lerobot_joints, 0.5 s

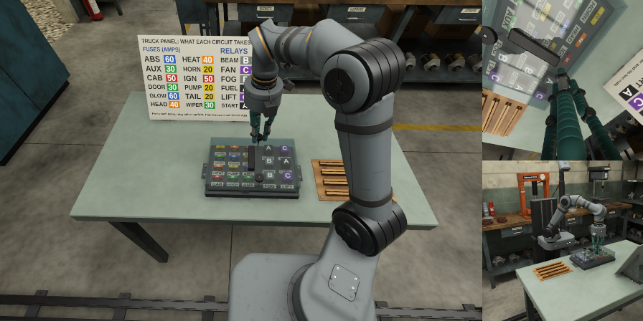R joints 31 -64 24 86 -24 83 -157, 513 129 103, 0 0 -100, 23 97 0, 24. Torso joints 622. Base. Head 2 54. Camera 14 171 646, 59 2 -81, 3 -100 0
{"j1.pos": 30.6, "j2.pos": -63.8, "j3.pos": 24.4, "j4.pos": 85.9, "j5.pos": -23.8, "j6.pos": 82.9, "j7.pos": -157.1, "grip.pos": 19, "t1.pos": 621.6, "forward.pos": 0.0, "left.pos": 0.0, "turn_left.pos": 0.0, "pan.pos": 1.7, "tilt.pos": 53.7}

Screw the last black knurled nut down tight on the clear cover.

{"j1.pos": 31.4, "j2.pos": -65.3, "j3.pos": 25.1, "j4.pos": 87.8, "j5.pos": -22.8, "j6.pos": 79.2, "j7.pos": -155.3, "grip.pos": 12, "t1.pos": 621.6, "forward.pos": 0.0, "left.pos": 0.0, "turn_left.pos": 0.0, "pan.pos": 1.6, "tilt.pos": 53.7}
